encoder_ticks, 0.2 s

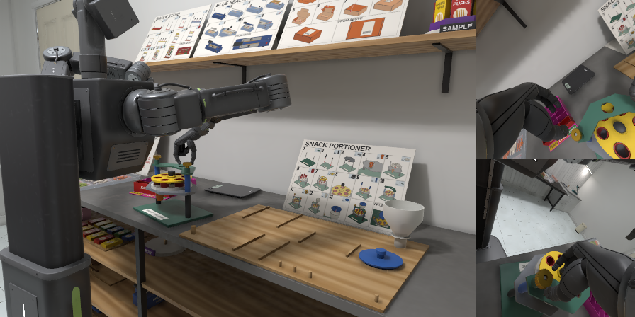R joints 102 35 -105 113 124 -51 -50, 388 -10 210, 1 0 -100, -39 92 0, 19, tips 8 14 104, 13 56 105, 5 37 62, -8 34 55, -18 33 50. L joints 138 48 -118 131 83 -70 82, 444 143 332, 0 0 -100, -100 0 0, 32, tips 12 -17 105, 20 -62 106, 5 -61 105, -8 -34 55, -18 -33 50. Torso joints 752. Base. Camera -536 -783 420, 85 51 -16, 52 -86 1
3211,2451,852,3329,3457,1464,1475,19,8,14,104,13,56,105,5,37,62,-8,34,55,-18,33,50,3622,2594,706,3534,2993,1247,2980,32,12,-17,105,20,-62,106,5,-61,105,-8,-34,55,-18,-33,50,752,0,0,2048

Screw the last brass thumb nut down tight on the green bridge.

3218,2471,849,3375,3449,1467,1483,19,13,18,104,13,61,105,5,37,62,-9,34,54,-18,33,49,3624,2595,708,3537,2994,1246,2981,32,12,-16,105,20,-62,106,5,-61,105,-8,-34,55,-18,-33,49,752,0,0,2048
